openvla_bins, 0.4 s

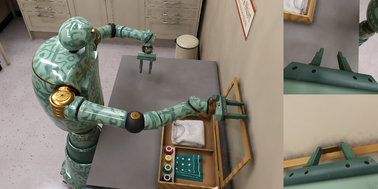R 444 70 1163, 99 9 -9, -13 71 -69, 62. L 22 -143 1642, -9 96 25, -98 -14 15, 45. Base. Camera 1261, -1 -69 -72

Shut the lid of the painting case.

129 128 128 128 128 128 112 128 128 128 128 128 128 105 128 128 128
